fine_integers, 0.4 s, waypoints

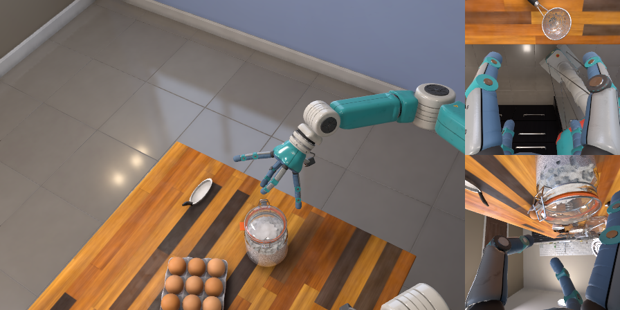R 515 -510 206, 74 32 -59, 15 78 61, 36, tips 0 -24 123, 97 0 108, 0 25 123, -97 0 108. L 419 -21 343, 0 0 -100, 0 -100 0, 126, tips 0 73 123, 73 0 123, 0 -73 123, -73 0 123. Camera 655 187 1248, -6 -61 -79, -98 20 -8
51479,-51003,20641,5057,22302,6855,3570,0,-2446,12307,9665,0,10801,0,2464,12329,-9668,0,10799,41853,-2068,34317,31414,0,-22,12610,0,7274,12311,7282,0,12307,0,-7281,12308,-7281,0,12307

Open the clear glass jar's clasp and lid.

51469,-51055,14999,5060,22304,6860,3593,0,-2483,12306,9630,0,10794,0,2495,12339,-9630,0,10794,41852,-2066,34320,31411,-3,-15,12610,0,7274,12311,7282,0,12307,0,-7281,12308,-7281,0,12307
